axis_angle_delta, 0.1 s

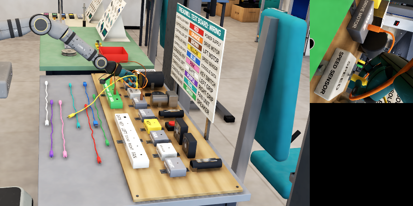R 758 16 865, 61 -55 -56, 67 75 -1, 2, tips 14 28 91, 15 47 93, 5 38 53. Base. Camera 352 -1774 1542, 25 89 -38, 97 -24 7

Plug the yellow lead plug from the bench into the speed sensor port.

position: -0.1 0.0 -0.4; rotation: 0.16 0.99 -0.05 0.2; gripper: 0.0; thumb: 0.4 2.4 -1.6; index: 0.6 -2.2 -1.8; middle: 0.0 -0.1 0.0
base: 0.0 0.0 0.0
